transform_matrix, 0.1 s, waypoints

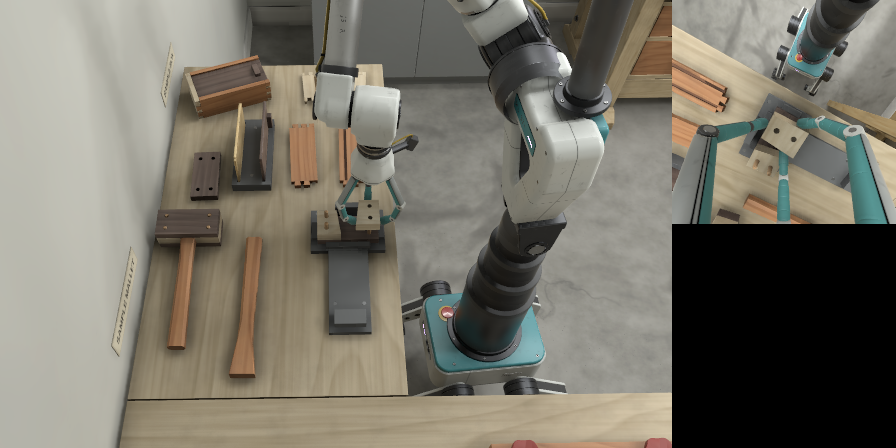R 328 -27 77, 1 -2 -100, 11 99 -2, 50, tips 0 -34 200, 27 14 199, -27 15 200. Camera 460 707 1125, -5 -56 -83, -99 10 -1
matrix: -0.994 0.112 0.011 0.328 0.111 0.993 -0.024 -0.027 -0.014 -0.023 -1.000 0.077; gripper: 0.050; thumb: 0.000 -0.034 0.200; index: 0.027 0.014 0.199; middle: -0.027 0.015 0.200

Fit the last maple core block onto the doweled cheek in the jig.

matrix: -0.995 0.098 0.006 0.328 0.098 0.995 -0.007 -0.027 -0.006 -0.007 -1.000 0.070; gripper: 0.036; thumb: 0.000 -0.033 0.200; index: 0.012 0.011 0.196; middle: -0.013 0.012 0.197
